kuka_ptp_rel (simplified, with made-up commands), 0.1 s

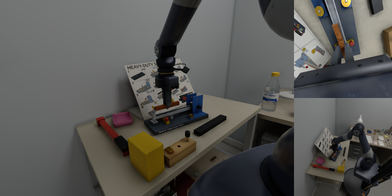R joints -1 44 88 0 48 86, 522 5 104, 0 0 -100, -100 -7 0, 12. Torso joints 537. Camera 24 268 318, 90 -31 -31, -35 -93 -8

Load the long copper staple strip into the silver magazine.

PTP_REL {A1 -0.04, A2 0.21, A3 0.04, A4 -0.01, A5 -0.27, A6 0.05}
GRIP(9.6)
